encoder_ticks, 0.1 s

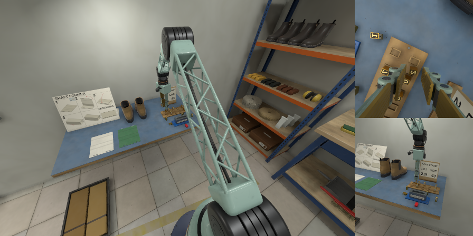R joints 7 57 70 0 53 66, 990 -116 919, -1 1 -100, 96 29 -1, 36. Torso joints 162. Camera 57 175 1600, 69 -31 -66, -42 -91 0
2127,2696,2850,2052,2653,2796,36,162

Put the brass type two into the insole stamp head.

2126,2692,2858,2048,2642,2800,36,162
